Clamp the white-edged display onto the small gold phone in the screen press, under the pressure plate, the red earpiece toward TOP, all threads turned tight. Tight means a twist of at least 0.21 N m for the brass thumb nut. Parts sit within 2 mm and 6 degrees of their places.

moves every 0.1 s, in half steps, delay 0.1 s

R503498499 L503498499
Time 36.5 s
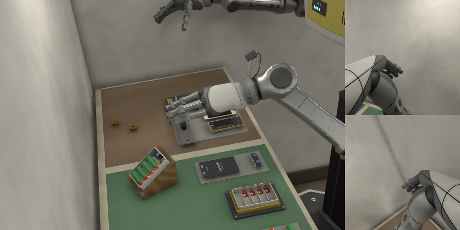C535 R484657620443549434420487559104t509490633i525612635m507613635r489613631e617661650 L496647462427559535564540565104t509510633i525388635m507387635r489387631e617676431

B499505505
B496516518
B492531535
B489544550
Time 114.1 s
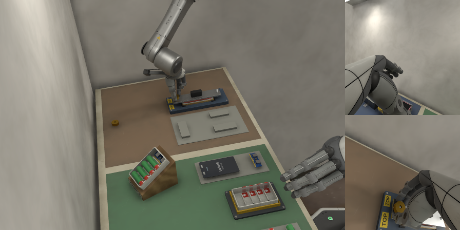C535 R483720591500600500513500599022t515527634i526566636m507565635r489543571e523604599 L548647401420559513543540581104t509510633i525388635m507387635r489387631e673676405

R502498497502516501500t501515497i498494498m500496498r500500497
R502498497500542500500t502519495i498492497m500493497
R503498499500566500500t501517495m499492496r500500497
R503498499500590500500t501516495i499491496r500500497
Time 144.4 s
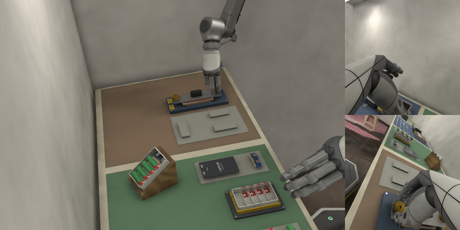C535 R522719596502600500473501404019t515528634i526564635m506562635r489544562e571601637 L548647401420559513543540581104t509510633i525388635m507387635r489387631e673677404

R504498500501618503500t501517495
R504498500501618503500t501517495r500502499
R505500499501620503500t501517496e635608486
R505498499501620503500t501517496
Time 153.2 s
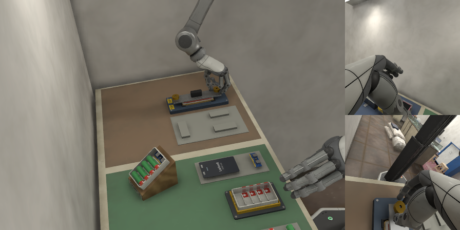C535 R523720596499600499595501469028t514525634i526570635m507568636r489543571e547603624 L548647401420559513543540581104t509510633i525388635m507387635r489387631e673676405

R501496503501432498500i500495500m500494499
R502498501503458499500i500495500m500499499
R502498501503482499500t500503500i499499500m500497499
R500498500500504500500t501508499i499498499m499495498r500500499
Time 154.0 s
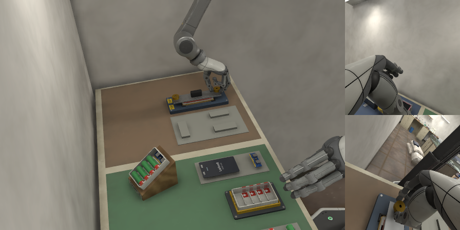C535 R523720596501600500599499485019t515529634i526565635m506564636r489543569e543604620 L548647401420559513543540581104t509510633i525388635m507387635r489387631e673676405

R501498498501614503500t501517495r500500497
R503498499501618503500t501517496r500500497
R501498498499618502500t501517495r500501497
R501498498499618502500t501517495i499492497r500501497
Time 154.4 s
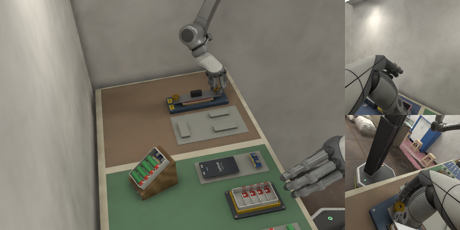C535 R523720596501600501556500417019t515529634i525564635m507563636r489543565e553602628 L548647401420559513543540581104t509510633i525388635m507387635r489387631e674676405

R502498501499620502500t501518495r500501497
R502498501499620502500t501519495i499493498
R502498501501620503500t501519495r500501498
R504498500501618503500t501519495
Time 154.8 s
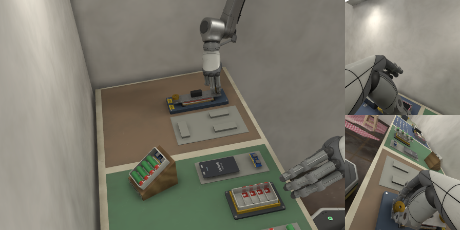C535 R522720596501600500473500404019t515528634i526563635m507562636r489545562e570600637 L548647401420559513543540581104t509510633i525388635m507387635r489387631e674676405

R504498500501618503500t501519495r500502499
R504498500501618503500t501519495
R504498500501620503500t501519495e646618483
R505498499499620502500t501519495
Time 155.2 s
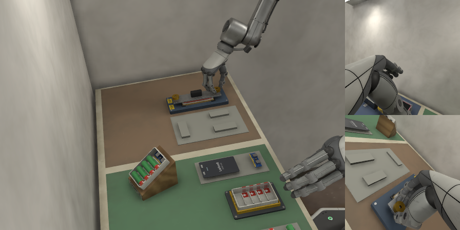C535 R522720597501600500409501458019t515528634i526564635m507563636r489547560e599612642 L548647401420559513543540581104t509510633i525388635m507387635r489387631e674676405

R505498499501620503500t501518495
R504498498502618501500t501518495e560652417
R505498496500610500500t500509498i499496499m500495498
R503498495500596500500t500499500i500499500m500499500e497616416
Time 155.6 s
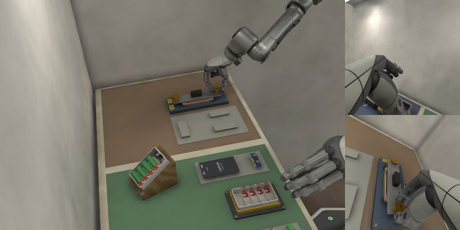C535 R522720598500600499409500542019t515529634i526564636m507563636r489547560e620641630 L549647401420559513543540581104t509510633i525388635m507387635r489387631e673676405

R503498495503566499500i500501500m500501500
R503498495503532499500t500499500
Ri500501500m500500499
Rt500499500i500501500
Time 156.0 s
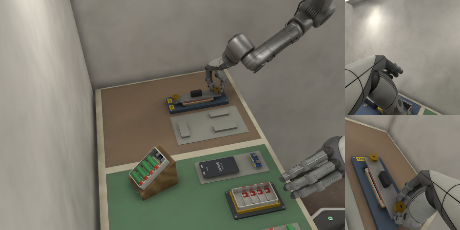C535 R522720597500600500433500574023t515527634i526566636m507566637r489547560e619658618 L548647401420559513543540581104t509510633i525388635m507387635r489387631e673676405

Rt499496500i500505500m500503499
Rt499494500i500512499m500510499r500498505
Rt499496500i499509499m499512498r500497507
Rt500499500m499508499r500497507
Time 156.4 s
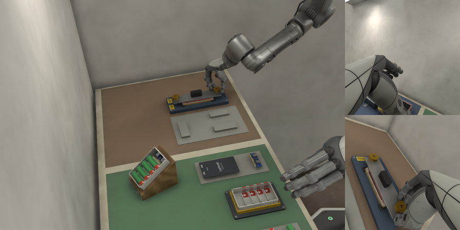C535 R522720597500600500433500574034t514523634i526574635m507573636r489545563e619658617 L548647401420559513543540581104t509510633i525388635m507387635r489387631e673676405

R503498499t500502500m500502500r500499506
R503498499500482500500t500503500m500498501
R502498501500452500500r500500503
R502498501499422502500t500502500i500500501m500499500e507404574
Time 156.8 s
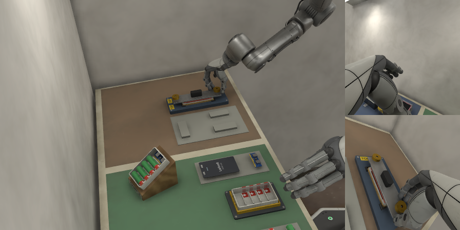C535 R522720597501600500426500567036t514524634i525576635m507577635r489544570e619657618 L548647400420559513543540581104t509510633i525388635m507387635r489387631e673676405

R503498499499398502500
R503498499498386499500
R503496499498382499500
R504496498497382501500
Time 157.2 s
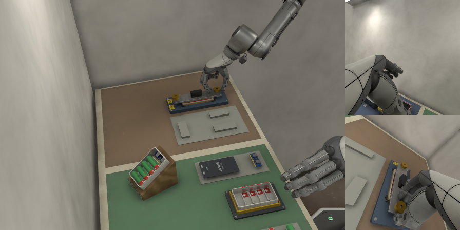C535 R522720597501600501400501499035t514525634i525576636m507576635r489543571e616633635 L549647401420559513543541581104t509510633i525388635m507387635r489387631e673676405

R504496498497382501500
R504496498496382500500
R503496499497382498500e347418487
R502496501498382499500
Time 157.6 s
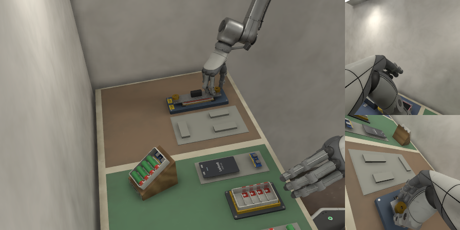C535 R522720596499600500436500423035t514525634i525576636m507576635r489543571e592607642 L548647401420559513543540581104t509510633i525388635m507387635r489387631e673676405

R506496501499380497500
R506496501499380497500
R503494502501382498500
R502494504501382498500i500495500m500496500
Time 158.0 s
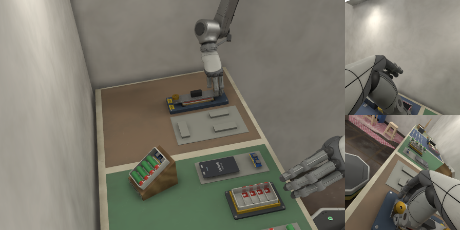C535 R523720596499600500518500402035t514525634i525576636m507576635r489543571e565600634 L548647401420559513543540581104t509510633i525388635m507387635r489387631e673676405

R504494505502382497500i500494500m500495500
R504496505502382497500i500493500m500495500
R502496504501382498500i500493500m500495500
R502496504501390498500i500493500m500495500
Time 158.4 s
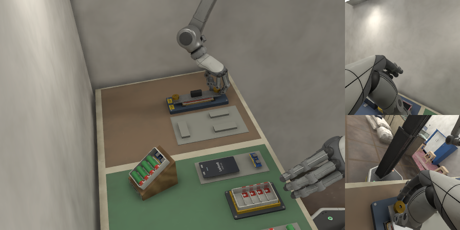C535 R523720596499600499587500450029t514525634i525570636m507571635r489543571e549603625 L548647401420559513543540581104t509510633i525388635m507387635r489387631e673676405

R501496503504408498500i500493499m500495500
R502496501503432499500i500498499m500495500
R500496500503458499500m500495500
Rt500504499i500496499m500499499
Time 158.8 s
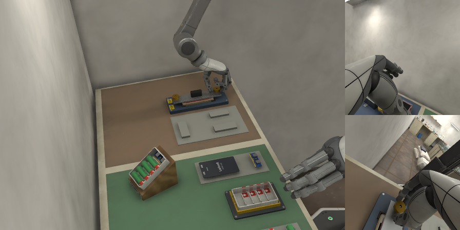C535 R523720597500600499600500508024t514525634i526566636m507565636r489543571e542604620 L548647400420559513543540581104t509510633i525388635m507387635r489387631e673676405

R500498500500504500500t501509498i499493498m500497498r500500498
R502498501500528500500t501515497i498490498m500494497r500500497
R500498500500554500500t501516496i498489496m500493496r500500497
R501498498500578500500t501515496r500500497
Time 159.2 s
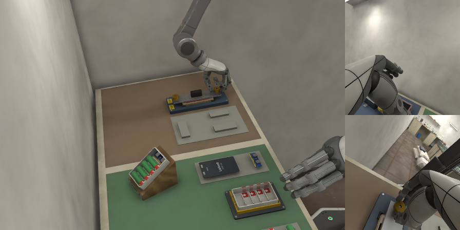C535 R523720596500600500600500498020t515529634i526565636m507565635r489543569e542604619 L548647401420559513543540581104t509510633i525388635m507387635r489387631e673676405

R501498498500600500500t501516496i498488496m499492497r500500497
R503498499501614503500t501516496r500500497
R503498499501618503500t501516496m499493498r500500497e560486543
R500498500499620502500t501517496r500501497
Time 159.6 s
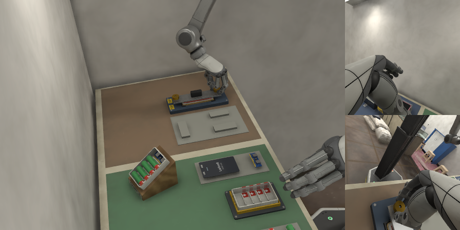C535 R523720596500600501573500431019t515529634i526564636m506563635r489543565e549603625 L548647401420559513543540581104t509510633i525388635m507387635r489387631e673676405

R500498500499620502500t501517496m500495498r500501497
R502500501499620502500t501518496i498490497r500501497
R503500499499618502500t501518496r500501498
R502500501501618503500t501518495
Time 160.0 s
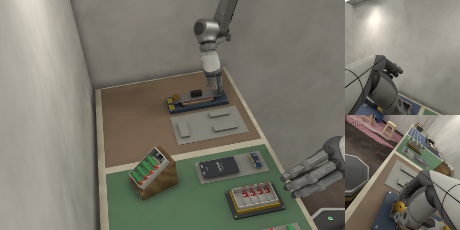C535 R522720596501600500494500400019t515528634i526563636m507563635r489545562e564599634 L548647401420559513543540581104t509510633i525388635m507387635r489387631e673676404

R503500502501620503500t501518495r500502499
R504498500501620503500t501518495m500496498
R504498500501620503500t501518495
R504500500501620503500t501518495e656630478
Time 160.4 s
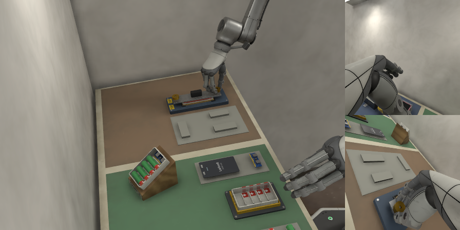C535 R522720597501600500420501440019t515528634i526563636m507563635r489547560e591606642 L548647401420559513543540581104t509510633i525388635m507387635r489387631e673676404

R505500499501618503500t501518495
R504498498501618503500t501517496e600656427
R504500498501620503500t501517495e563656412
R504500498502612501500t500509498i499495498m500497499
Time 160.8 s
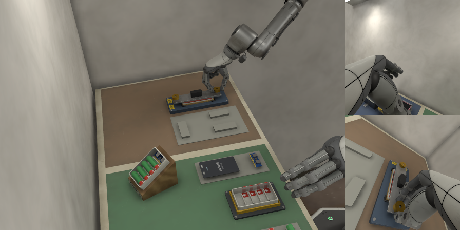C535 R522720597501600500402501522019t515529634i526564636m507564635r489547560e618634634 L549647401420559513543540581104t509510633i525388635m507387635r489387631e673676405

R505498496502596501500t500499500i500499500m500499500
R503500495500566500500i499500500m500501500
R503500495500532500500t500499500i499500500
Rt500499500i500500499m500500499
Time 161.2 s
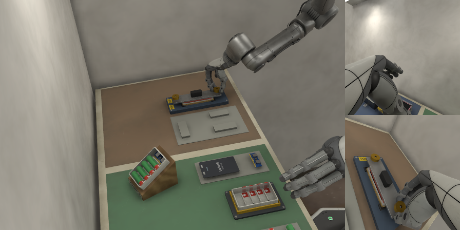C535 R522720597500600499431501573022t515527634i526566637m507566636r489547560e621659616 L548647401420559513543540581104t509510633i525388635m507387635r489387631e673676405

Ri500501499m500500499
Rt499495500i500505499m500504499
Rt499494500i500511499m500510499r500498505
Rt499496500i500511500m500511500r500497507
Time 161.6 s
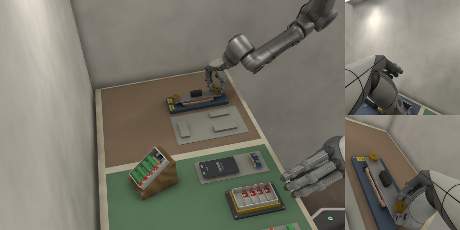C535 R522720597500600499433500574028t514525634i526569635m507569635r489547560e620660615 L548647401420559513543540581104t509510633i525388635m507387635r489387631e673676405

Rt500499500i500506500m500506500r500497507
R502498501500482500500t500502500i500501500m500501501r500499506e501476522
R502498501500452500500t500503500i500499500r500500504
R502498501500422500500i500499500m500499500e506404576
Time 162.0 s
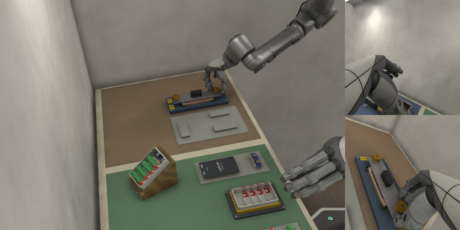C535 R522720597500600500426500567038t514523634i526577635m507577635r489543569e621659616 L548647400420559513543540581104t509510633i525388635m507387635r489387631e673676405

R502498501500398500500t500502500m500499500
R503496499499386502500r500500501
R504496498497382501500e430348581
R504496498497382501500
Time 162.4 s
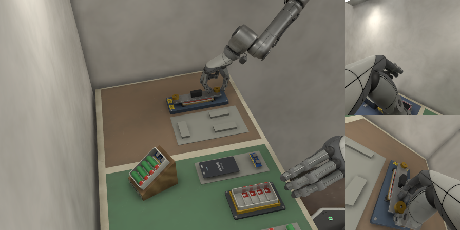C535 R522720597500600501400500499035t514525634i526576635m507576635r489544571e618635633 L549647401420559513543540581104t509510633i525388635m507387635r489387631e673676405

R504498498498382499500
R503498499498382499500
R503496499497382498500
R503496499497380498500
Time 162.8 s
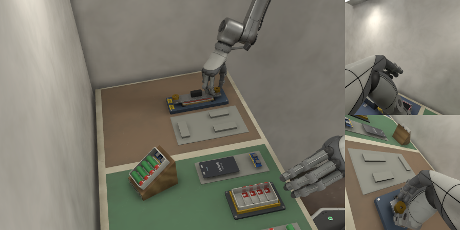C535 R522720596499600501436500423035t514525634i526576635m507576635r489544571e592607642 L548647401420559513543540581104t509510633i525388635m507387635r489387631e673676405

R504496500499382497500e361470456
R503496502501382498500
R503496502501382498500
R503494502501382498500t500499500i500497500m500497500
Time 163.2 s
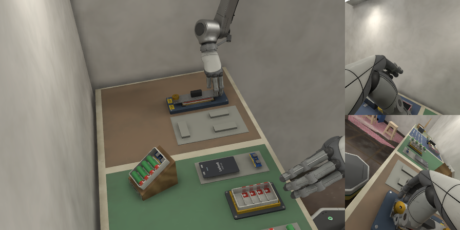C535 R522721596499600500518500402035t514525634i526576635m507576635r489544571e564599634 L548647401420559513543540581104t509510633i525388635m507387635r489387631e673676404

R505494503502382497500t500499500i500495500m500495500
R504496505502382497500m500495500
R504496505502382497500i500495500m500495500
R502496504502390497500i500495500m500495500
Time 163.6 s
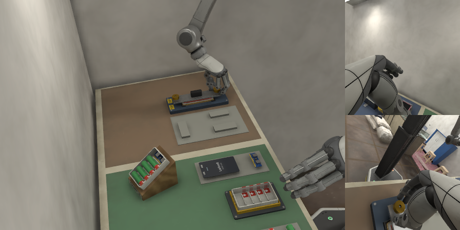C535 R523720596499600499586500450031t514524634i526572635m507571635r489544571e549602625 L548647401420559513543540581104t509510633i525388635m507387635r489387631e673676405

R502496501503408499500i500495500m500495500
R502498501503432499500i500495500m500495500
R502498501503456499500i500499500m500495500
R503498499501482498500t500503499i500499499m500499499
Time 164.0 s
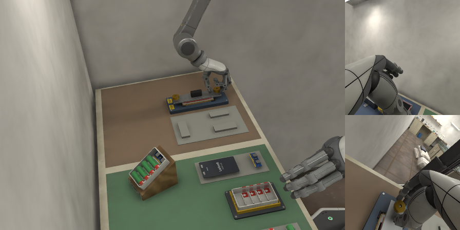C535 R523720597500600500600500508026t514524634i526567636m507566636r489544571e541603619 L548647400420559513543540581104t509510633i525388635m507387635r489387631e673676405

R502498501500504500500t501509499i499496499m500497498r500500498
R500498500500528500500t501515497i499493498m500495497r500500497
R501498498500554500500t501516497i498492498m499493497r500500497
R501498498500578500500t501513496r500500497
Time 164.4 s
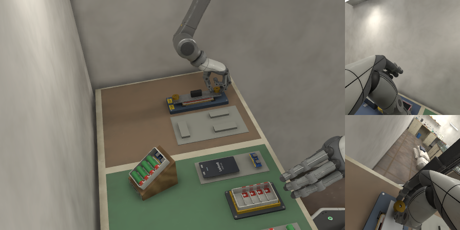C535 R523720596500600500600500498020t515530633i526566635m507565635r489544569e541604619 L548647401420559513543540581104t509510633i525388635m507387635r489387631e673676405

R503498499500600500500t501514496i498490497m499491496r500500497
R502498497499614502500t501515497i499489497m500491497r500500497
R501498498501618503500t501515496i499490497r500500497
R501496498499618502500t501516496r500501497
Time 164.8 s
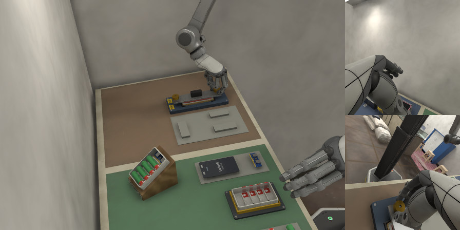C535 R523720596501600500572500431019t515529634i526565635m506563635r489544566e548603625 L548647401420559513543540581104t509510633i525388635m507387635r489387631e673676405

R500498500499618502500t501516496m500493497r500501497e575482546
R500498500499618502500t501517496r500501497
R502498501501618503500t501517495i499492497
R503498499501620503500t501517495r500501498
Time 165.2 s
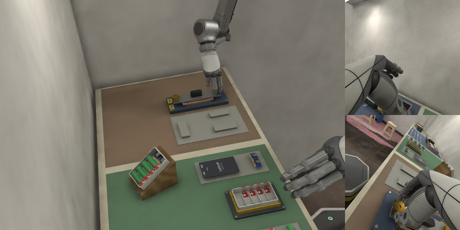C535 R522720596501600500494500400019t515529634i526564635m507563635r489545562e562598633 L548647401420559513543540581104t509510633i525388635m507387635r489387631e673676404

R504498500501620503500t501517495
R504498500499618502500t501517495i498493498r500502499
R504498500501618503500t501517496
R505498499501618503500t501517496e667638475
